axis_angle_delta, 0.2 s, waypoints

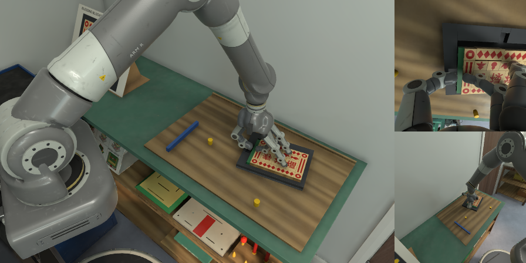R 645 50 44, 6 -8 -100, 57 -82 10, 9, tips 0 -18 158, 30 109 169, 0 15 160, -30 109 169. Camera 124 -485 805, 36 64 -68, 87 -49 0

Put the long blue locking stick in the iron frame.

position: 0.0 0.0 0.1; gripper: 1.0; thumb: 0.0 0.1 0.0; index: 0.0 1.2 -0.9; middle: 0.0 0.1 0.0; ring: 0.0 1.2 -0.8
